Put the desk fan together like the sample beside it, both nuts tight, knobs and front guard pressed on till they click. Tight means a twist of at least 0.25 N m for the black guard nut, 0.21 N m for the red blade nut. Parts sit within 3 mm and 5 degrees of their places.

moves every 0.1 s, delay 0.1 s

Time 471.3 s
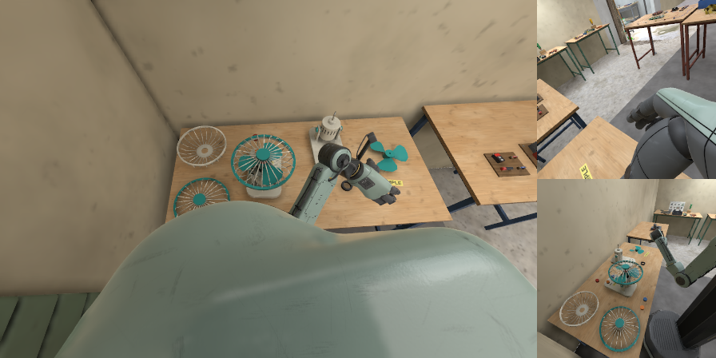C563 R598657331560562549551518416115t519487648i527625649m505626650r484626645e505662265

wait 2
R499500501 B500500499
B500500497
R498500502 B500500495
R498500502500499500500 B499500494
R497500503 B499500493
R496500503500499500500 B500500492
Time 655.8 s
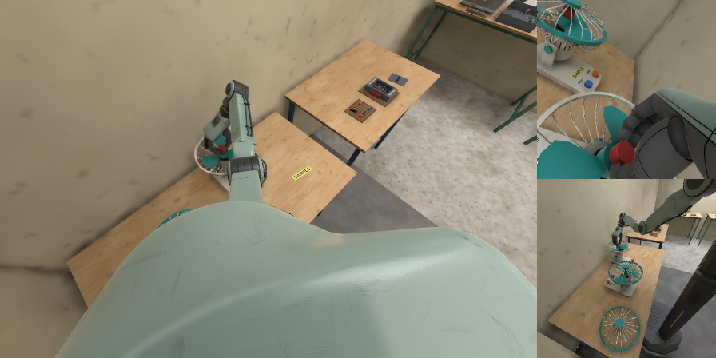C563 R447687387500600501413500451034t519530649i531583650m509582650r487548579e483630321

R501499500
Rt500502500i500498500m500498500
Rt500505500i500495500m500495500
R499500501499500500500t500509500i500491500m500492500
R500500500499501500500t500510500i500494500m500495500
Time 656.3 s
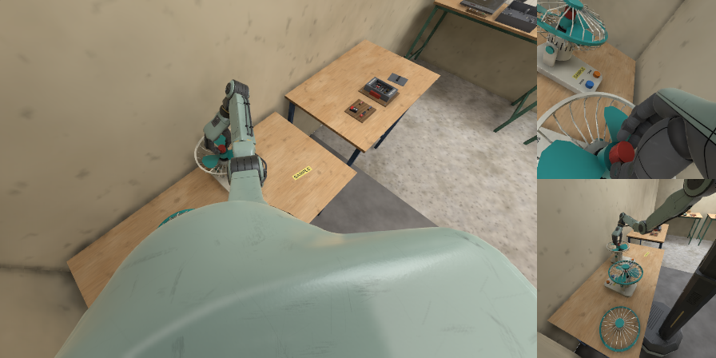C563 R447687387500600500413500451028t519532649i531579650m509579650r487548579e482630321

R500500500500503500500t500501500i500499500m500499500
R500500500500509500500t501508498i499497499m499496498r500500499
R500501500500516500500t501515495i499493497m499492496r500500497
R500501500500525500500t502521494i498490497m499490496r500500496
R500500500500533500500t502517495i499492498m500491497
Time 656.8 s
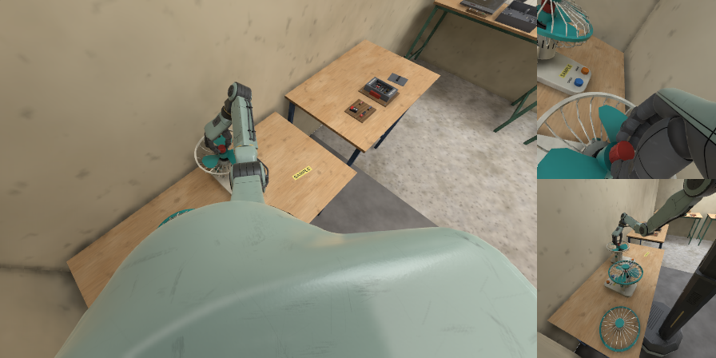C563 R447687387500600500405500469023t519535649i531577650m508578650r487548577e484633318

R500499500501536500500t501514496i499493498m500493497r500500497
R500500500501537500500t501515496i499492498m500492497r500500497
R500500500500538500500t502517494i498491497m499491496r500500497
R500500500500538500500t502518494m499490496r500501497
R500500500501537500500r500501497
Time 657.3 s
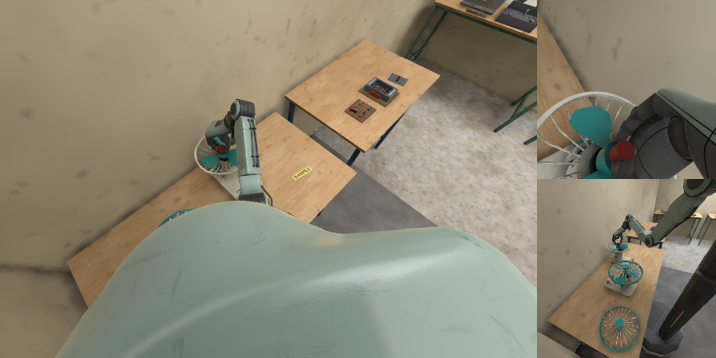C563 R447687387500600499407501538023t520535648i531577650m508577650r487548573e486648300

R500500500501537500500m500491497r500501497
R500499500500536500500
R500499500500535500500t501518495r500501498
R500500500500534500500
R500500500500534500500
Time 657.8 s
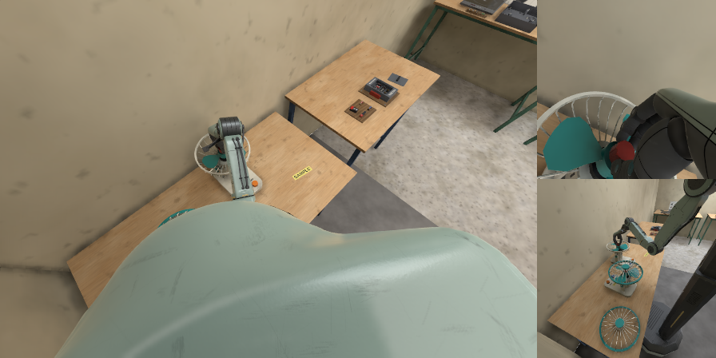C563 R447687387499600500453500588023t520535648i531577650m508577650r487550569e484656284

R501500500500534499500r500502499
R501500500500534499500
R501500500500534499500
R501500500500535499500
R501500500500535499500
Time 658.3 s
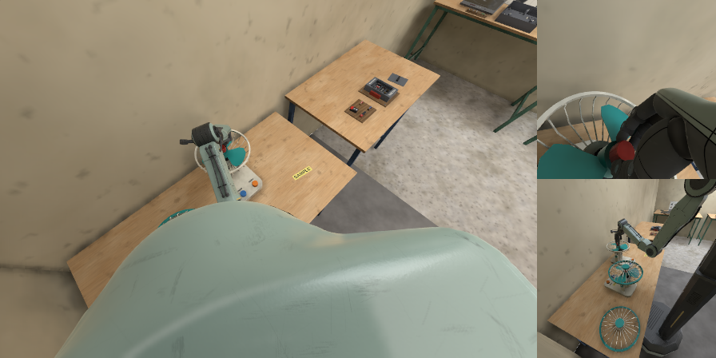C563 R446687387499600500517500599023t520535648i531577650m508577650r487552567e479657281

R501500500500536500500
R501500500500537500500
R501500500499538499500
R501499500499533499500
R501499500500518500500
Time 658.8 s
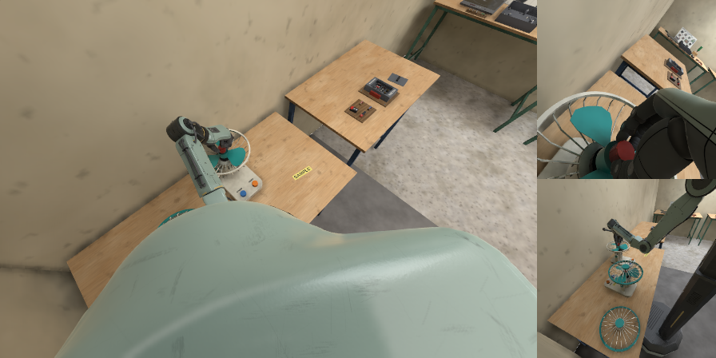C563 R446687387500600500576500564023t520535648i531576650m508577650r487552567e468651290

R501499499500505500500
hold
hold
R500499500500500500500t499519495
hold
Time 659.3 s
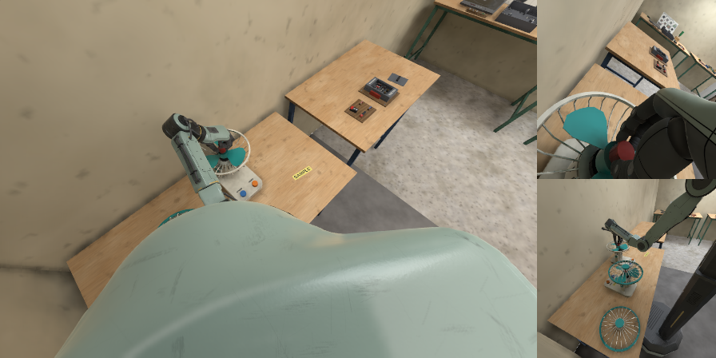C563 R446687387500600501583499556023t520535648i531576650m508577650r487552567e465648293

R501499499
hold
Rt500514496i499493498m500494497
Rt500505499i500498499m500498499
R501499499499498500500t500499500i500501500m500501500
R501500499499497500500
R501500500500496501500i499501500m500501500
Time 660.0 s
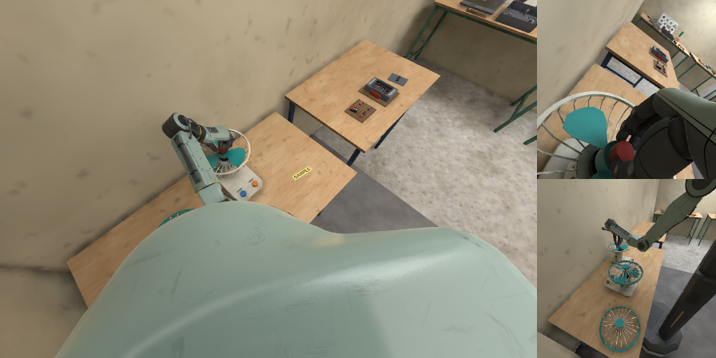C563 R446687387501600500582500557026t520533649i531578650m508578650r487552567e465648293

R501500500500494501500t499500500m500501500
R501500499500490500500t499498500i500503500m500503500
R500500500500478500500t499497500i500504500m500504500
R500500500500467500500t499497499m500503500
R500500499500463501500t500499500r500498504
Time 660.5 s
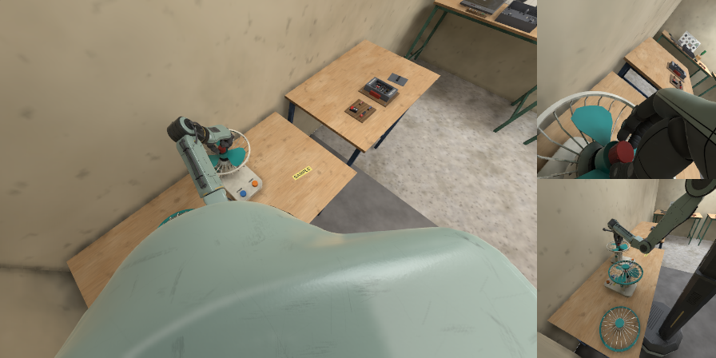C563 R447687387500600499565500576032t519530649i531581650m508582650r487552567e468651289

R500499499500463501500r500497508
R500499500501463501500r500497508
R500500501501464501500r500499506
R500500500501465501500r500499505
R500500500500466501500
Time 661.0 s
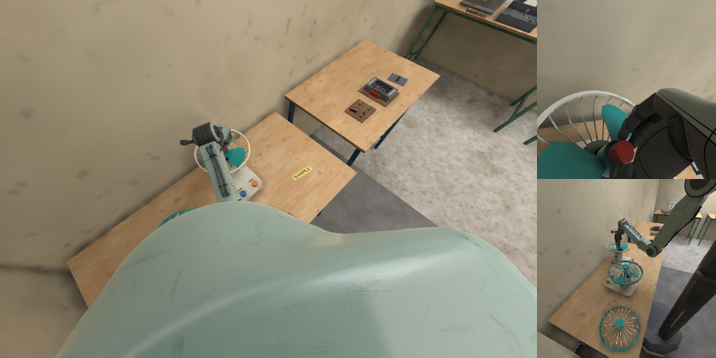C563 R447687387500600500501500600034t519529649i531582650m508582650r487549577e478657281

R500500500500467501500
R500499501500467501500
R501499501500466501500
R501500501500465501500
R500500500500465501500
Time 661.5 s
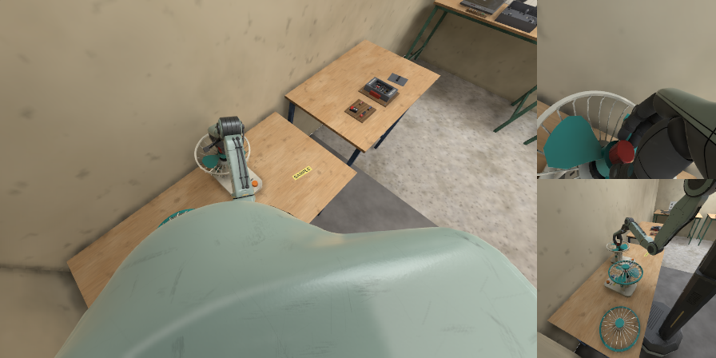C563 R447687387500600500440500580034t519529649i531582650m508582650r487548579e484656285

R500499500500464500500
R500499501500463500500
R500499501499462501500
R500500501499462501500
R500499500499462500500
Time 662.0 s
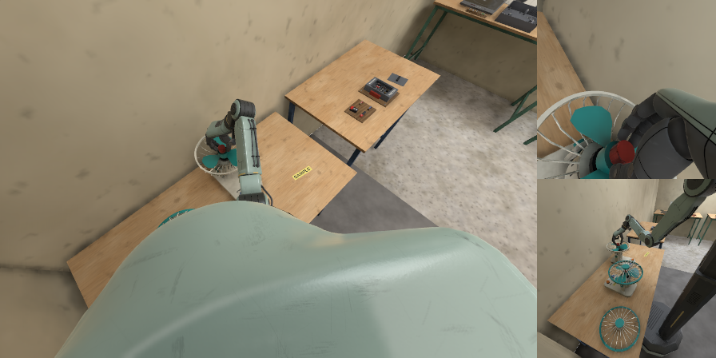C563 R447687387500600500402500521034t519529649i531582650m508582650r487548579e486648300

R500499500500462500500
R500499500500463500500
R499499500499465500500
R499499500499476500500
R500499500500490500500
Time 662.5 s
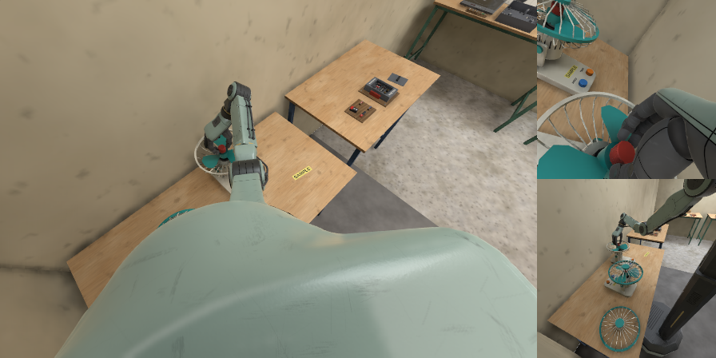C563 R446687387500600500411500455034t519529649i531582650m508582650r487548579e483632319

hold
hold
Rt500502500m500499500
R499500501500501499500t500505500i500497500m500496500
Rt500508500i500493500m500492500
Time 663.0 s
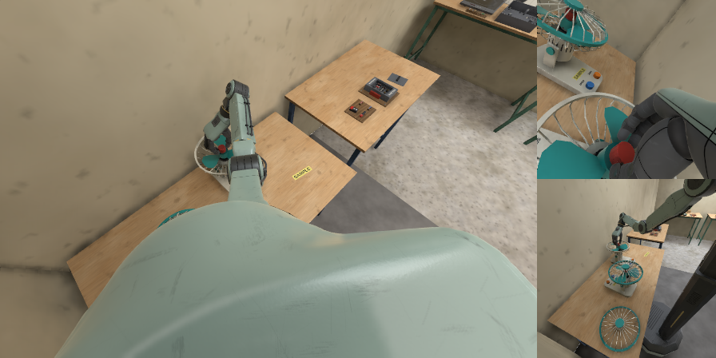C563 R447687387500600500413500451033t520530649i531582650m508582650r487548579e482629322

R500499500500503500500t500506500i500490500m500490500
R500499499500510500500t500500499i500496500m500499500
R500500499500517500500t500506498i500499499m500498498
R501500500500526500500t502515496i499498498m500495497r500501497
R501500500500534500500t503522494i499494498m499491496r500500496
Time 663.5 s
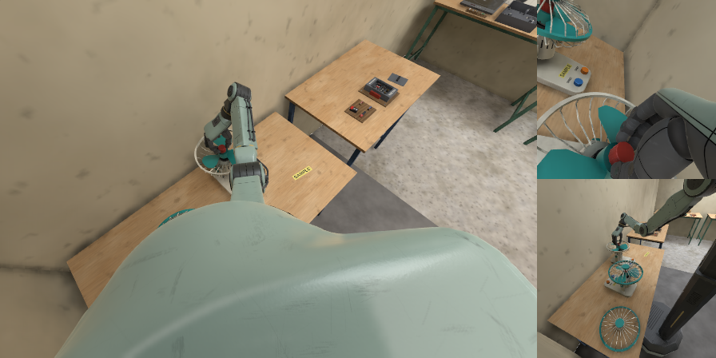C563 R447687387501600500405501469025t519533649i531577650m508578650r487548579e484633318

R500499499501537500500t503521494i498492498m499489496
R499499499501537500500r500500497
R499500500500537500500t503519495i498491498r500500497
R499500500500537500500r500500497
R499499500501537500500r500501497
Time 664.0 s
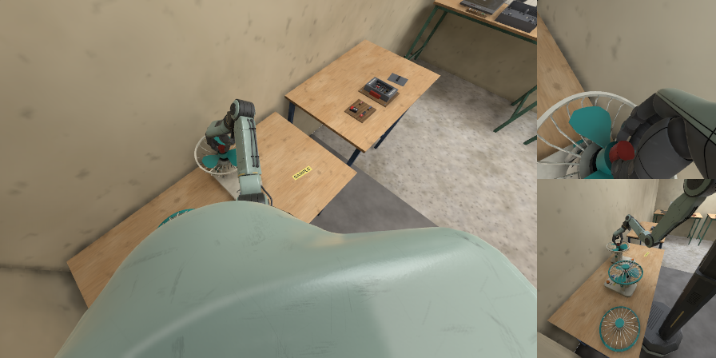C563 R447687387501600499408501538023t520535649i530577650m508577650r487548574e486648300

R500500500501537500500r500501497
R500500500501536500500
R500500500500535500500t502519494r500501497
R500500500500534500500
R500500500500534499500
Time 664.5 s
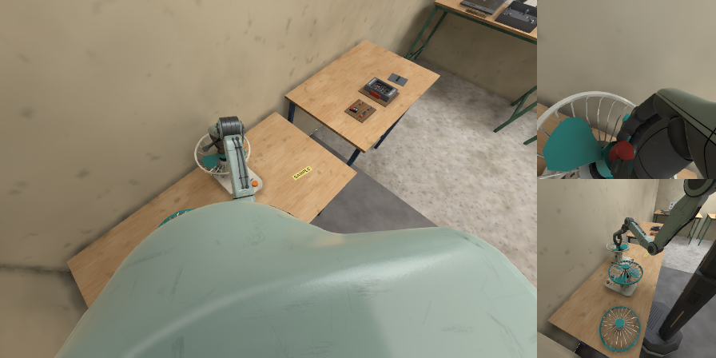C563 R447687387499600499454501589023t520535649i530577650m508577650r487550569e484656285

R500500500500534499500i499491497r500502499
R500500500500534499500
R500500500500534499500
R500500500500535500500
R500499500500536500500
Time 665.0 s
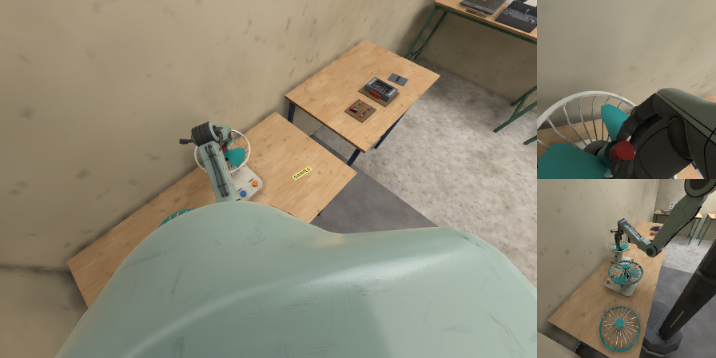C563 R446687387499600499518501598023t520535648i531577650m508577650r487552568e478657281

R500499500500537499500
R500500500500537499500
R500500500500537499500
R501499500500531499500
R501499500500517500500
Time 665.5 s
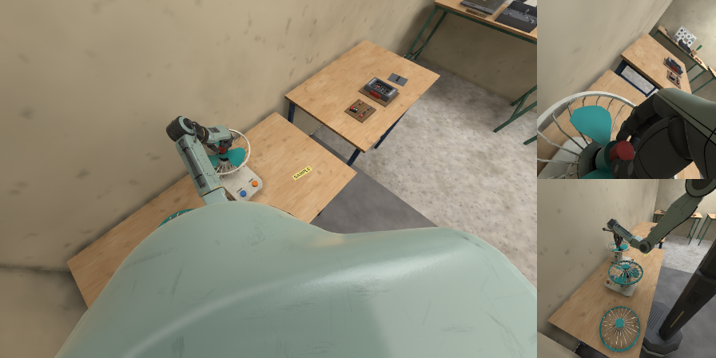C563 R446687387500600500577500564023t520535648i531577650m508577650r487552568e468651290

hold
hold
Rt501516496i499493498m500492497
Rt500507499i500497500m500497499
R501499500499498500500t499500500i500501500m500501500
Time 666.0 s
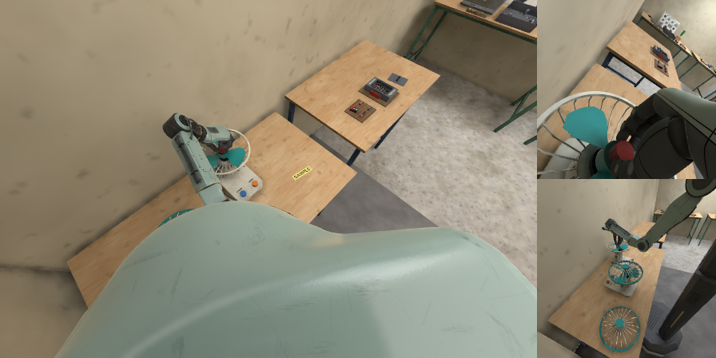C563 R446687387499600500582500557023t520535649i531577650m508576650r487552568e465648293

R500500500500497500500t500500499
R500500499500494500500t500500499m500501500
R500500499500490500500t500500499i500501500
R500500500500479500500t500498500i500502500m500502500
R500500500500467500500t500496501i500504500m500504500
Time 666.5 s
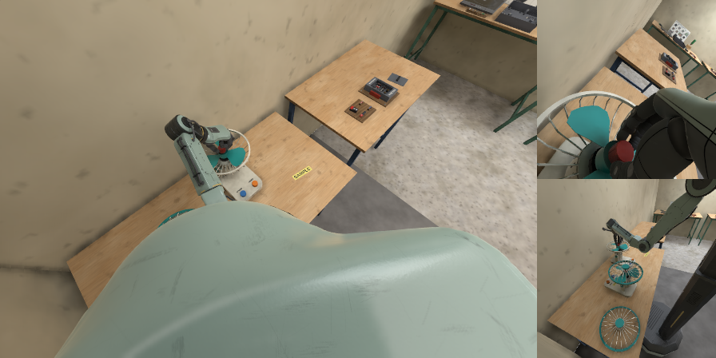C563 R446687387499600500574501567027t520532648i531579650m508578650r487552568e467650291

R501500500500462500500i500503500
R501499500501462500500t500498500i500501500m500503500r500499502
R500499500501463501500r500497507
R500500500500464501500t499501500r500497508
R500500500500465501500r500498508
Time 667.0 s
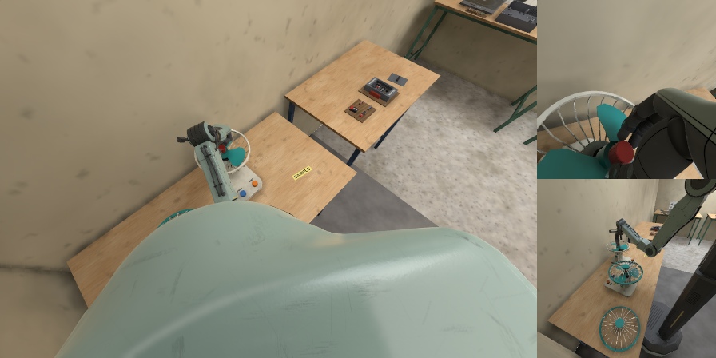C563 R446687387500600499512501599034t520529649i531582650m508583650r487550572e477656282

R500500500500467501500i500501500r500499505
R501500500500467501500r500500503
R501500500500467501500r500500502
R500500500500467501500
R500500500500466500500
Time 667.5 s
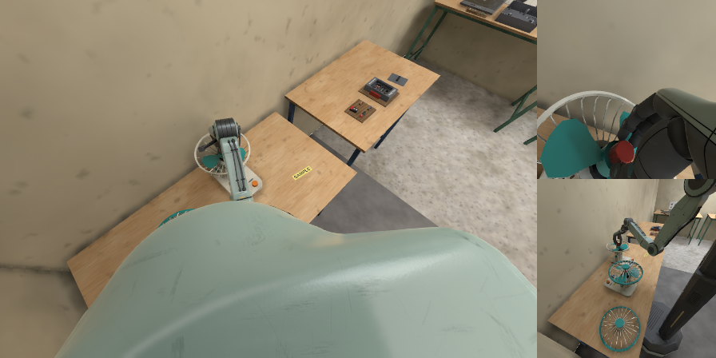C563 R446687387501600500450501587034t519530649i531583650m508583650r487548579e483657283

R500500501500465500500
R500500501499464501500
R500500500499463501500
R500499500499462500500
R500499501499461500500
